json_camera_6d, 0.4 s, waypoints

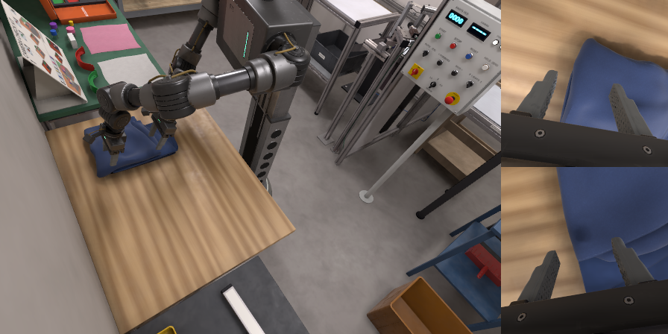R -384 -108 1176, -52 65 55, -53 -75 39, 64. L -524 -43 1084, -41 61 68, -54 -76 35, 64. Base. Camera 1048, 18 -59 -79
{"right": {"position": [-0.384, -0.108, 1.176], "rotation": [-0.668, 0.088, -0.739, -0.529, -0.755, 0.388], "gripper": 0.064}, "left": {"position": [-0.524, -0.043, 1.084], "rotation": [-0.731, 0.223, -0.644, -0.542, -0.764, 0.351], "gripper": 0.064}, "base": [0.000, 0.000, 0.000]}

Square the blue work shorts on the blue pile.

{"right": {"position": [-0.387, -0.102, 1.175], "rotation": [-0.656, 0.117, -0.746, -0.541, -0.761, 0.357], "gripper": 0.064}, "left": {"position": [-0.529, -0.041, 1.092], "rotation": [-0.729, 0.210, -0.651, -0.539, -0.763, 0.357], "gripper": 0.064}, "base": [0.000, 0.000, 0.000]}
